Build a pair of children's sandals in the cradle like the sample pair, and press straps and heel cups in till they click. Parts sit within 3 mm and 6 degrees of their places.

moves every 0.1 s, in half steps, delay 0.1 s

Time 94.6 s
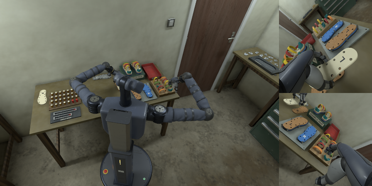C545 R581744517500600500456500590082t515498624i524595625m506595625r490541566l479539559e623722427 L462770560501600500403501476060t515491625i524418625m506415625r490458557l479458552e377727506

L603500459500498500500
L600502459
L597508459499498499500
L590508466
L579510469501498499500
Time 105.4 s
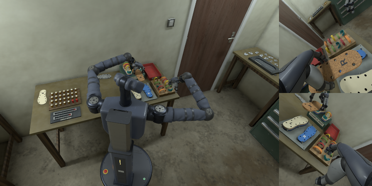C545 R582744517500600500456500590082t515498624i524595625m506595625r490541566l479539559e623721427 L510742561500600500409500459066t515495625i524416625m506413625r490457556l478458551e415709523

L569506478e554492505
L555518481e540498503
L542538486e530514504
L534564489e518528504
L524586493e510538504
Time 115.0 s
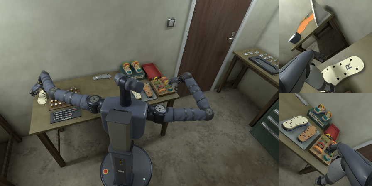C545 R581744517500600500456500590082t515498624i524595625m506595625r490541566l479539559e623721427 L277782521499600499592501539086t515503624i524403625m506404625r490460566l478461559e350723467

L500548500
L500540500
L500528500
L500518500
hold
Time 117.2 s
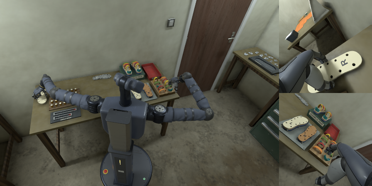C545 R581744517500600500456500590082t515498624i524595625m506595625r490541566l479539559e623721427 L276787521499600500592501539063t515493625i524417626m507414625r490460559l479460554e351724468

L501442499500502500500t501493500r500499499l500499499
L508446500500504500500
L527454504500510500500
L547462507500516500500t500493500i500504500m499504500r500499499l500499499
L571470508500526500500
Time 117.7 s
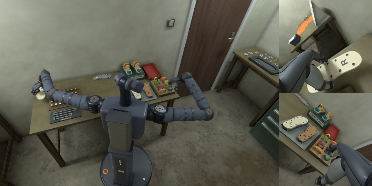C545 R581744517500600500456500590082t515498624i524595625m506595625r490541566l479539559e623721427 L282774522499600500595501532062t516493625i524418626m506415625r490459558l478459552e348722460

L588478511501532499500e488506432
Re500504503 L600486512501536499500e491512438
L608492516499538499500e497508449
L610496516499538499500e500506458
L609498515499538499500t500492500m500504500r499499500
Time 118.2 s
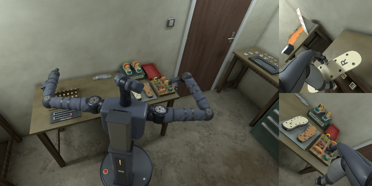C545 R581744517500600500456500590082t515498624i524595625m506595625r490541566l479539559e623721427 L308770525498600500600502500061t516492625i524418626m506416625r490459557l478459552e346724445

L609500515500540497500
L609502515500540497500
L609502515500540497500
L609500515499538499500
L609500515499538499500e501504501
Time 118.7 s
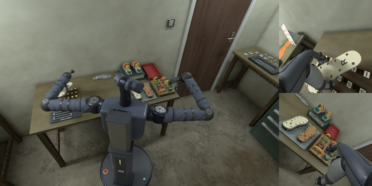C545 R581744517500600500456500590082t515498624i524595625m506595625r490541566l479539559e623721427 L337770529499600500594501465059t516491625i524419626m506416626r490458557l478459552e346724440

L609502515500538500500e501508510
L609500515501538499500
L609500515500540497500
L609500515499540499500
L608500516500538500500
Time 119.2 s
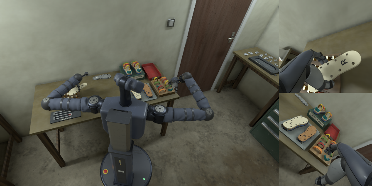C545 R581744517500600500456500590082t515498624i524595625m506595625r490541566l479539559e623721427 L366770533499600501575501434059t516491625i524419626m506416626r490458557l478459552e346724445

L606500515499538499500t499493499i500504499m500505499
L608500514500538497500
L608500514501538499500
L608498514500538500500
L608498516500538500500
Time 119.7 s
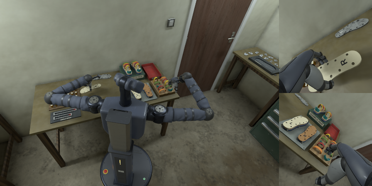C545 R581744517500600500456500590082t515498624i524595625m506595625r490541566l479539559e623721427 L395770537499600501548501412058t515491624i524420625m506417625r490458557l478459552e348722459

L609500515499538499500
L608500514499538499500
Re500502500 L608500514501540499500e529488573
L608500514501540499500
L606498515500538500500
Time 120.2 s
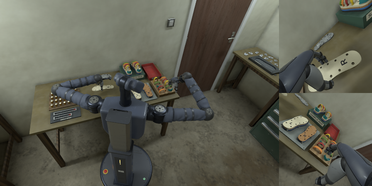C545 R581744517500600500456500590082t515498624i524595625m506595625r490541566l479539559e623721427 L424770541500600501514501401057t515491624i524420625m506417625r490458557l478459552e355720479

L606500515500538500500
L609500515501538499500e550492575
L608500514500538497500e554490570
L608498514499538499500e557488568
L606498515500538500500
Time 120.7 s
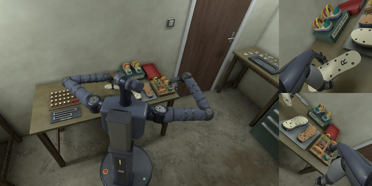C545 R581744517500600500456500590082t515498624i524595625m506595625r490541566l479539559e623721427 L453770545500600500479500402057t515490624i524420625m506417625r490458557l478459552e369717499

L606498515501538499500t501493500m500503500
L608498514501538499500
L608500514500538500500
L609500515500538500500e575494549
L608500516501538499500
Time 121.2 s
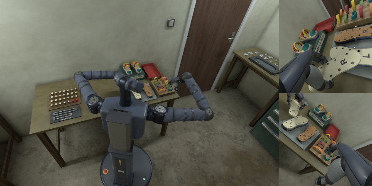C545 R581744517500600500456500590082t515498624i524595625m506595625r490541566l479539559e623721427 L482770549500600500446500416057t515490624i524420625m506417625r490458557l478459552e388717514

L606498515501538499500
L606500512501538499500
L606502515501538499500
L606506515500538497500e591506525
L599508514499536499500
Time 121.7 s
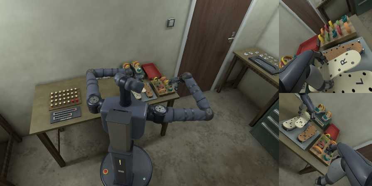C545 R581744517500600500456500590082t515498624i524595625m506595625r490541566l479539559e623721427 L510770553501600500420501440057t515490624i524420625m506417625r490458557l478459552e411718523

L586510512501532499500
L569516510501524499500
L551520508501518499500
L528524506501512499500
L511528503
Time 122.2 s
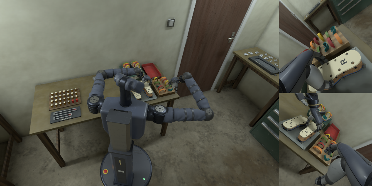C545 R582744517500600500456500590082t515498624i524595625m506595625r490541566l479539559e623721427 L527775555501600500409501459057t515490624i524420625m506417625r490458557l478459552e427723525

L503520500
hold
hold
hold
L496506501500502500500
L494514503
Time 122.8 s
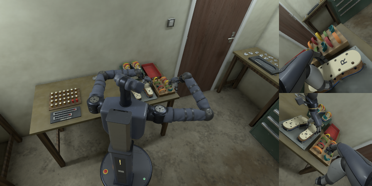C545 R581744517500600500456500590082t515498624i524595625m506595625r490541566l479539559e623721427 L528778555501600501409501459057t515490624i524420625m506417625r490458557l478459552e428725525

L496518504500502500500
L499518501
L500514500
L500510500
L500506500
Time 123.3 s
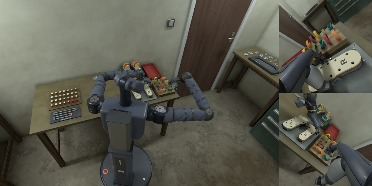C545 R582744517500600500456500590082t515498624i524595625m506595625r490541566l479539559e623721427 L527782556501600501408501460057t515490624i524420625m506417625r490458557l478459552e427728525

hold
hold
Lt501497500i500502500m500502500
Lt499500500i500500501m501500500
Lt500501500i500498500m500498500
Lt500503500i500497500m500497500
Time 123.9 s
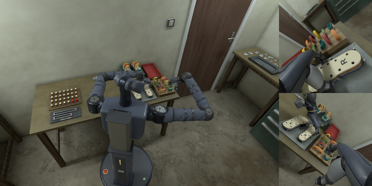C545 R581744517500600500456500590082t515498624i524595625m506595625r490541566l479539559e623721427 L527782556501600501408502460058t515491624i524419626m506417625r490458557l478459552e427728525

Lt500504500i500496499m500495500
L500500500t500507500i500491500m500491500r500500502l500500502
Lt500509500i500488500m500486500r500500503l501502503e500492500
Lm500491500r500500504l500501503
Lt500503500m500497500r500500503l501502503
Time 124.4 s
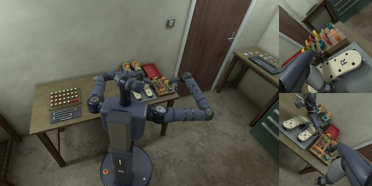C545 R581744517500600500456500590082t515498624i524595625m506595625r490541566l479539559e623721427 L527782556501600501408501460080t515500624i524407625m506405625r490458560l478460554e427727525

Ll501502503
Lm500501500r500500502l501501503
Lr500500502
hold
Lr500501501l500500501
Lr500501501l500500501
hold
Lr500501501
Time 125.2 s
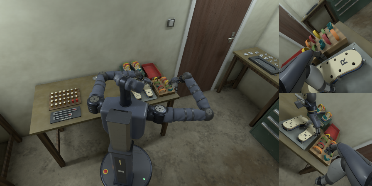C545 R581744517500600500456500590082t515498624i524595625m506595625r490541566l479539559e623721427 L527782556501600501408501460083t515502624i524405625m506404625r490459565l478461559e427727525

hold
L499488499
L497468500
L486452506500504500500
L468444513500512500500
L445442521500518500500
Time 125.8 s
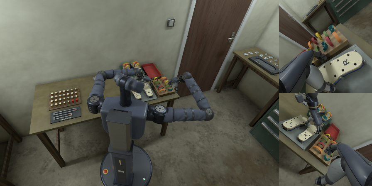C545 R582744517500600500456500590082t515498624i524595625m506595625r490541566l479539559e623721427 L524774557501600501407501464083t515502624i524405625m506404625r490460566l479461559e424723525

L428444530500522500500
L418446534500526500500
Re501500499 L418450534499526501500e455490492
L429458529499522501500e463490492
L445468521500518500500e475494494
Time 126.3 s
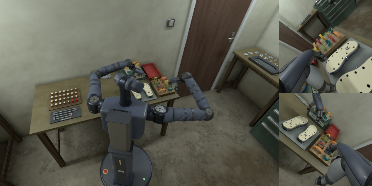C545 R581744517500600500456500590082t515498624i524595625m506595625r490541566l479539559e623721427 L504760565501600500401501484083t515502624i524405625m506404625r490460566l479461559e412721523

L465480513500512500500e484496496
hold
hold
hold
L500500500
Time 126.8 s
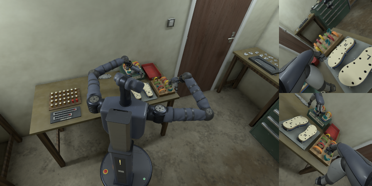C545 R582744517500600500456500590082t515498624i524595625m506595625r490541566l479539559e623721427 L500757567501600500401501490083t515502624i524405625m506404625r490460566l479461559e410720523

hold
B500500496
B500500488
B500500479
R503500497 B500500471
B500500463
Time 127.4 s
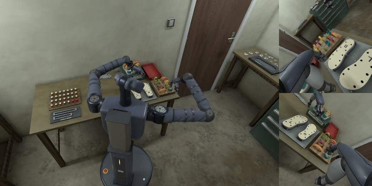C545 R585744513500600500460500592082t515498624i524595625m506595625r490541566l479539559e623721419 L506757566501600500400501494083t515502624i524405625m506404625r490460566l479461559e416720526

L503500500 B500500455
B500500448
R501500499 L501500499500502500500 B500500442
B500500436
L501500499 B500500431
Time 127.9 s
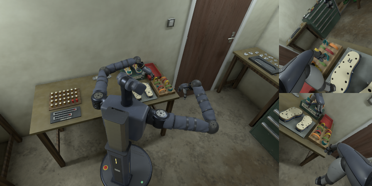C545 R602744492500600500477500597082t515498624i524595625m506595625r490541566l479539559e621721391 L533757559501600500401501513083t515502624i524405625m506404625r490460566l479461559e439720537

B500500426
R501500499 B500500422
L500498497 B500500419
L500498497 B500500417
B500500416
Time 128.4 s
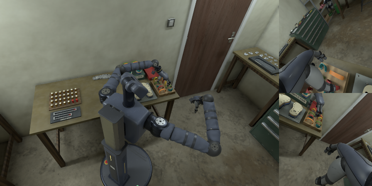C545 R618744455500600500506500600082t515498624i524595625m506595625r490541566l479539559e607721352 L572757538501600499408501540083t515502624i524405625m506404625r490460566l479461559e476720544

B500500415
B500500416
B500500417
B500500419
B500500422
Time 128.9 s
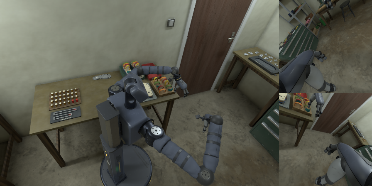C545 R624744411500600500536500593082t515498624i524595625m506595625r490541566l479539559e582721316 L605757505501600499425501566083t515502624i524405625m506404625r490460566l479461559e516720540

B500500426
B500500431
B500500436
L499500501 B500500443
B500500449
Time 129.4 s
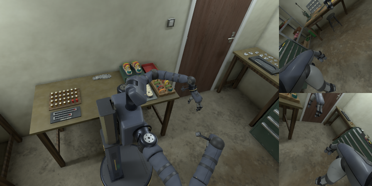C545 R617744375500600500559500581082t515498624i524595625m506595625r490541566l479539559e554721295 L623757470501600499445501583083t515502624i524405625m506404625r490460566l479461559e545720528

L500500503 B500500456
L500500503 B500500464
R500500503 B500500472
B500500480
L499500504 B500500489
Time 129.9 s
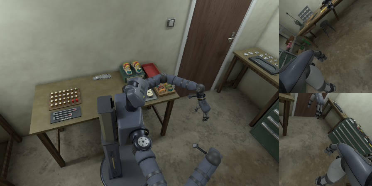C545 R610744356500600500570500572082t515498624i524595625m506595625r490541566l479539559e538721287 L629757450501600499457501590083t515502624i524405625m506404625r490460566l479461559e559720519

R500498503 L499500504500498500500 B501500496
B508500500
B518500501
B529500501
B539500500
